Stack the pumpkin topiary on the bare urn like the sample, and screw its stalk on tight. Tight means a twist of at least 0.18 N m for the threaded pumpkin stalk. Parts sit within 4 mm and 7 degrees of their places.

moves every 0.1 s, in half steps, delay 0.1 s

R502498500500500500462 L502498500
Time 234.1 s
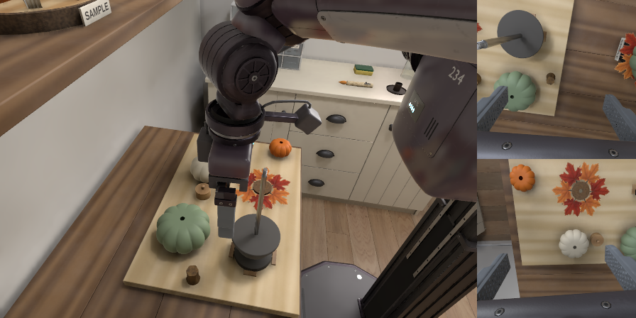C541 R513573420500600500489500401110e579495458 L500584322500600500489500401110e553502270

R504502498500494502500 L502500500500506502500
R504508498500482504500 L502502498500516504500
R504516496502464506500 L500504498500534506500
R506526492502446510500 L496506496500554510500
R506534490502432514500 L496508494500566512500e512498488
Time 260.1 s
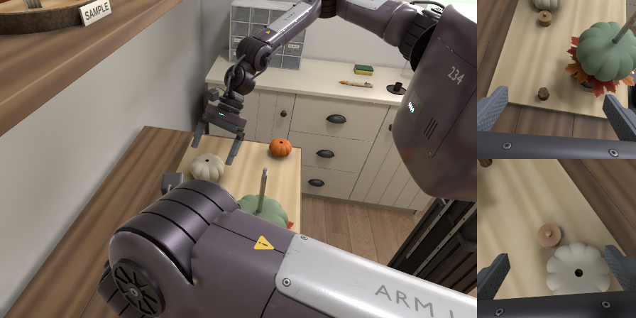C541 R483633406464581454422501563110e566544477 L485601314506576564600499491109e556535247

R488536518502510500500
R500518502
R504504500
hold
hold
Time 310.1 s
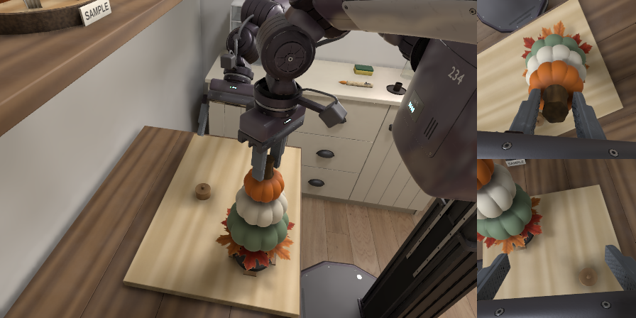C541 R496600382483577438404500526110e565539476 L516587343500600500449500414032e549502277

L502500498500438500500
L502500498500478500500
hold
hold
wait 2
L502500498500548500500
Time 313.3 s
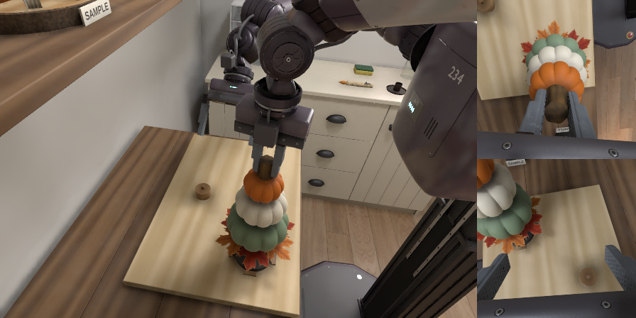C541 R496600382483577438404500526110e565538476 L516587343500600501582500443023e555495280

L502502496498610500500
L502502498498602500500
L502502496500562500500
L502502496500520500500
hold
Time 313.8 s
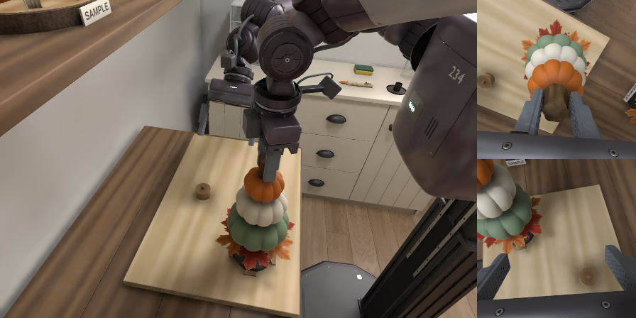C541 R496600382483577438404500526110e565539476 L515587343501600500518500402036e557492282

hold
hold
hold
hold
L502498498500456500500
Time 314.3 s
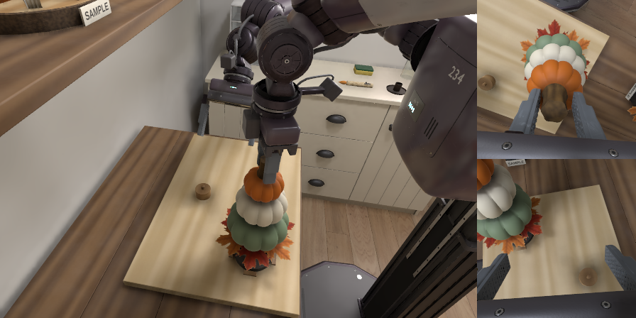C541 R496600382483577438404500526110e565539476 L515587343501600500516500401036e557492282

L502498498500412500500
L502500498500398500500
L502500500500398500500
L504498500500398500500e486514498
L504498498500398500500
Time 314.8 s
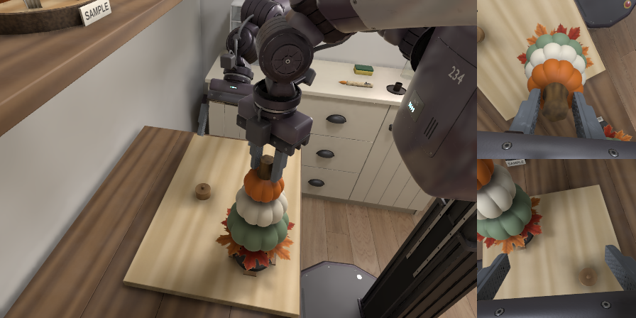C541 R496600382483577438404500526110e565539476 L515587343501600500584500445036e553497279

L504498498500396500500
L502500498498396500500
L502500498498398500500
L502500500500398500500e488514498
L502498500500396502500e494506500
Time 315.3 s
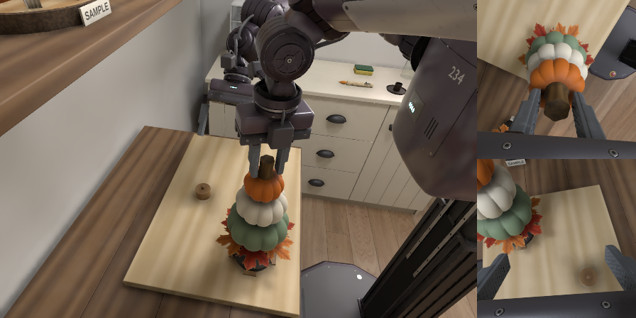C541 R496600382483577438404500526110e565539476 L515587343501600500592499539036e549501277

L502498498500396502500e500496506
L504498500500398500500
L504498500500398500500e494506504
L502500498500396500500e502496506
L502500498500398500500
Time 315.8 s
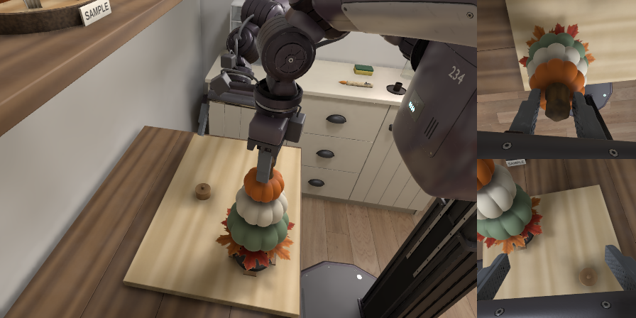C541 R496600382483577438404500526110e565539476 L516587343500600500527500596036e549502277

L502498500500398500500e494506502
L502498498500396500500e500496506
L502498498500396500500
L504498500500398500500e498498504
L504500500500398500500e502494508
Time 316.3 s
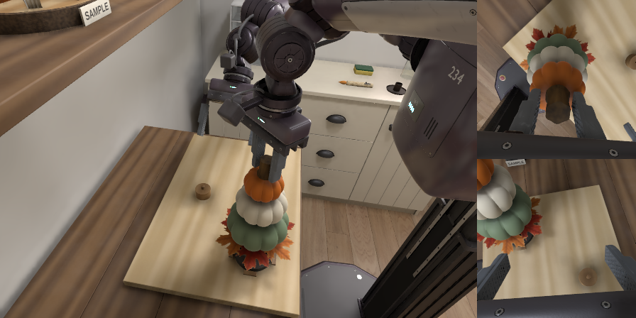C541 R496600382483577438404500526110e565539476 L515587343500600500427500568036e549501277

L502498500500398500500
L502500498500396500500e496502504
L502500498500396500500e502496506
L504498498500398500500
L504498498500398500476e492506502
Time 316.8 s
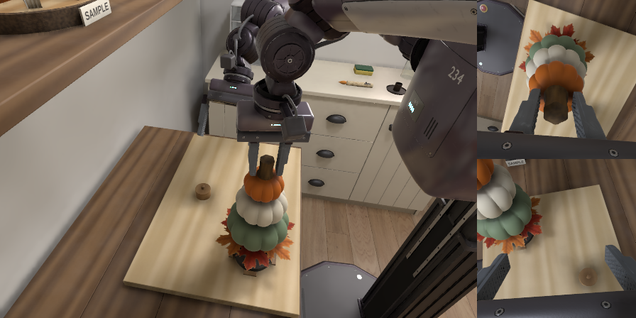C541 R496601382483577438404500526110e565539476 L515587343500600500403500476036e549502277

L502498500500396500500e494502504
L502498500500404500500e502494508
L502500500500442500500
L502498498500480500500
Le500496504
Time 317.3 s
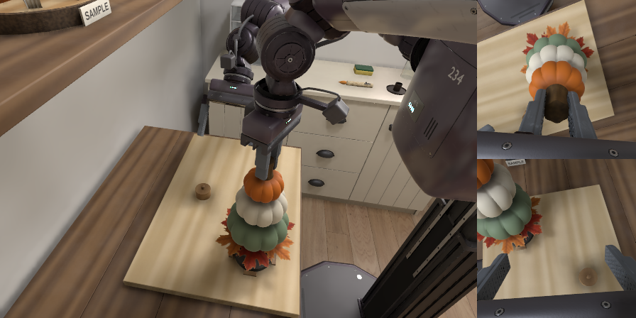C541 R496601382483577438404500526110e565539476 L516587343500600500444500417023e550501277

hold
hold
hold
L502502498500522500500
L502510498500558500500
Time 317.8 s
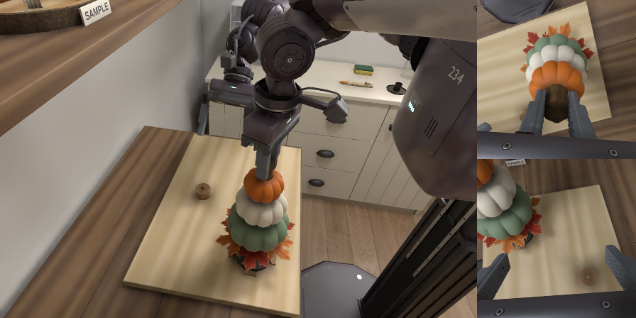C541 R496600382483577438404500526110e565539476 L515587343500600500444500417023e550500277

L502516498500582500500
L502518496500590500500
L502518496500592500500
L502518496500592500500
L502518496500592500500
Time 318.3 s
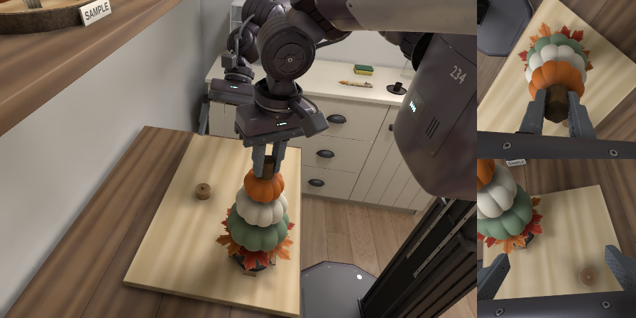C541 R497600382483577438404500526110e565539476 L515587343500600500402500481023e551498279

L504516496500594500500
L504518496500594500500
L504518496500592500500
L504516496500592500500
L504514496498592500500
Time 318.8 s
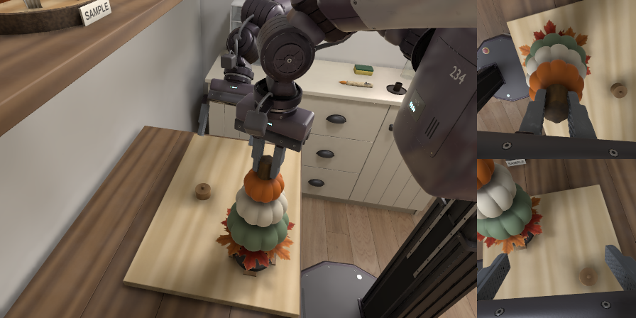C541 R497600382483577438404500526110e565539476 L515587343500600501422500563023e553496280

L504514496498588500500
L504514496500582500500
L504514496500576500500
L504514496500574500500
L504514496500574500500
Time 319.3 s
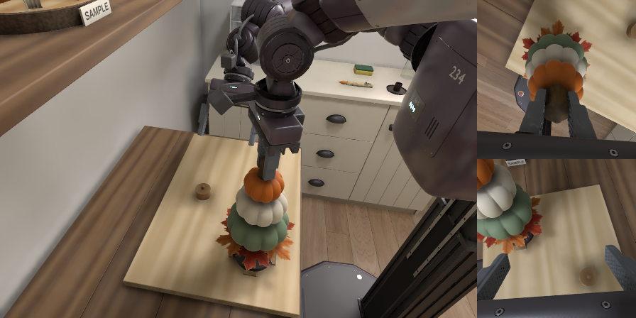C541 R497600382483577438404500526110e565539476 L515587343500600500489500599023e556493281

L504514496500574500500
L504514496500574500500
L504514496500574500500
L504514494500576500500
L504514494498576498500
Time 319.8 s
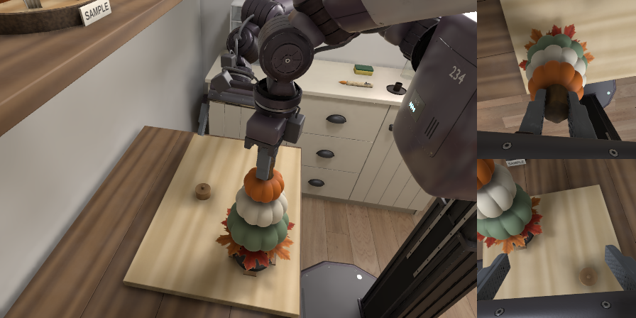C541 R497600382483577438404500526110e565539476 L515587343500600501555500584023e558491283

L500500498500500500500
hold
hold
hold
hold
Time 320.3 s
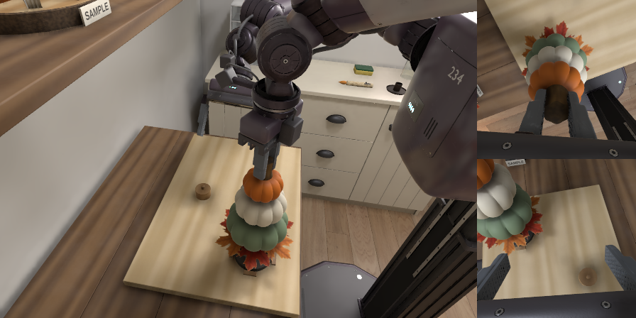C541 R496600382483577438403500526110e565539476 L515588343500600501561500580023e558491283

hold
hold
L504506496
L504516496
L504522496500508500500
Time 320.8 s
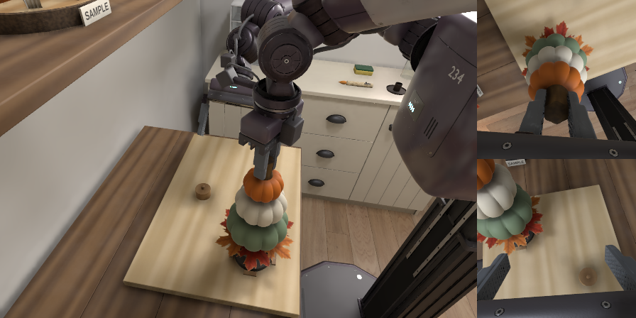C541 R497600382483577438404500526110e565538476 L515588343499600501561500579023e557491283

L504520496498522498500
L504516496498536498500
L504514496498548498500
L504512496500554500500
L502512496500554500500
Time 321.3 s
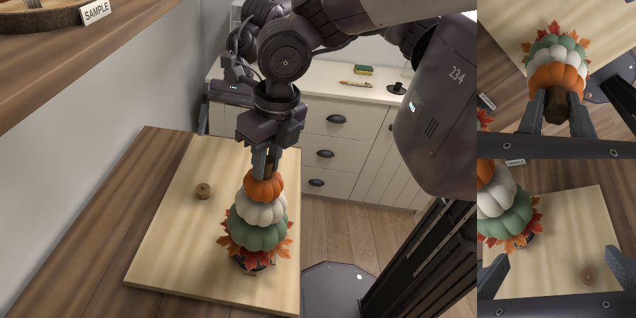C541 R496601382483577438404500526110e565539476 L515588343500600500580500560025e558491284

L504512496498554500500
L504514496498554500500
L502514496500540500500
L502512496500520500500
hold
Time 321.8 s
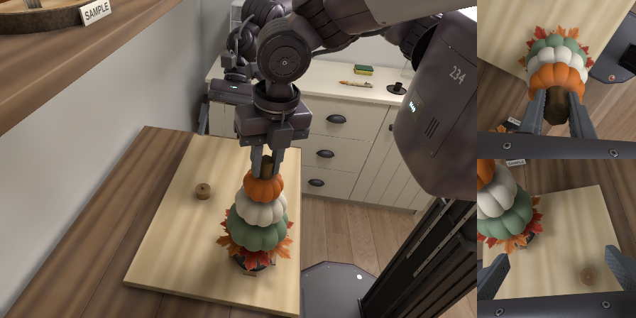C541 R497600382483577438404500526110e565539476 L515588344500600500597500523024e559489285

hold
L500500498500500500526
hold
hold
hold
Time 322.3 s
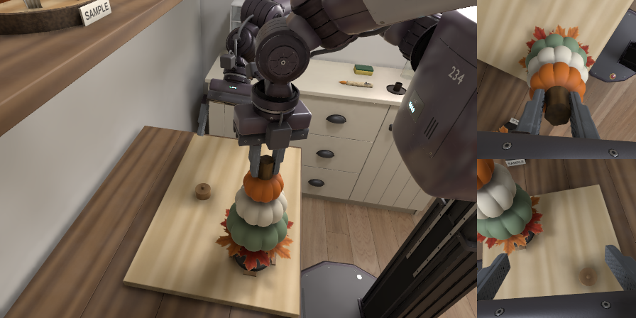C541 R496601382483577438403500526110e565539476 L515588344500600500598500522042e559489285

hold
hold
L504498498500500500540
L504496498500500500540
L504488496500500500540e494506494
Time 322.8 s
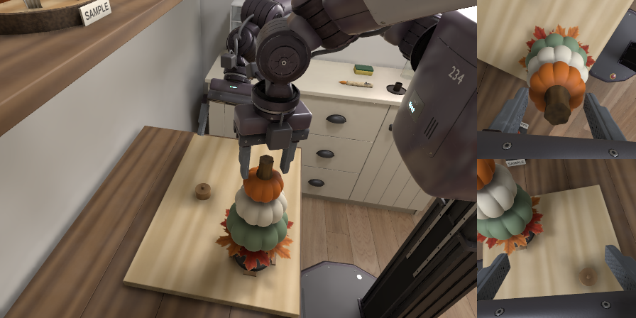C541 R496600382483577438404500526110e565539476 L515588343500600500598500522078e560489285

L504466496500500500532e492510486
L506450492e496512478
L514450472e504514462
L525462448e509522444
L533482426e519528430
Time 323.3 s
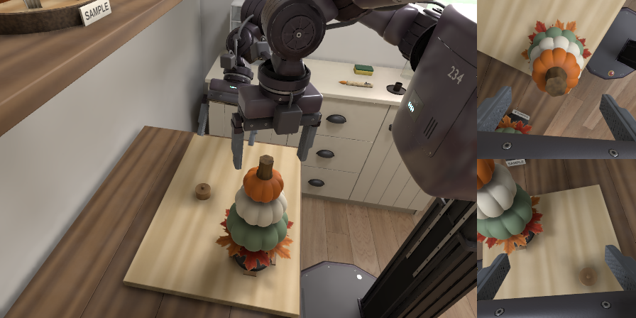C541 R496600382483576438404500526110e565538476 L518577337500600500598500522110e561493274

L539500413e533528426
L541506409
L541506413
L539506417
L535506424
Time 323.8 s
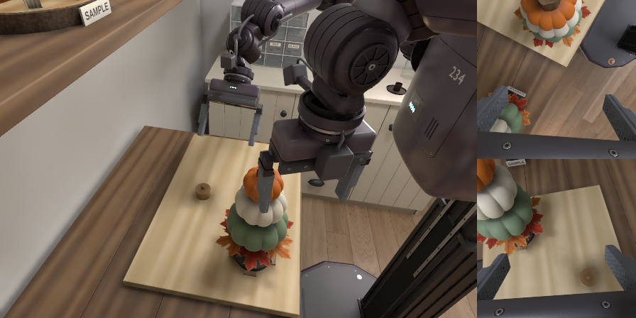C541 R496600382483577438404500526110e565538476 L528578313500600501598500522110e574503253

L527504444498500500500
L516502464e522510484
L508500484
hold
hold
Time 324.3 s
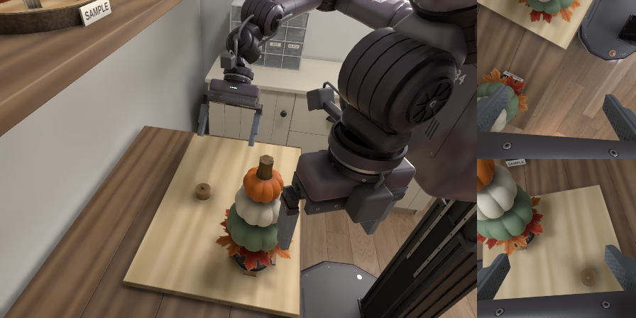C541 R496600382483577438404500526110e565538476 L531579304500600501598500522110e580507247

hold
hold
hold
hold
hold
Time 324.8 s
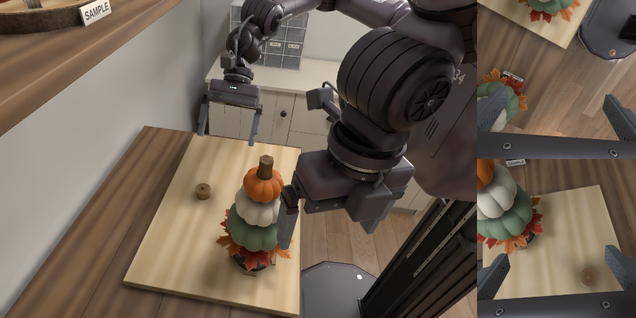C541 R496600382483577438404500526110e565538476 L531579305500600500598500522110e579507247

hold
hold
hold
hold
hold
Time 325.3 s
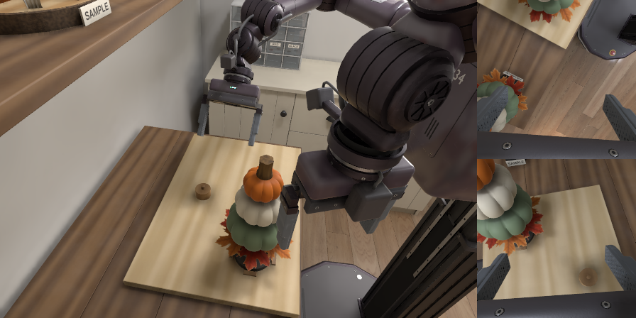C541 R496600382483577438404500526110e565538476 L531579305500600500598500522110e579507247

done
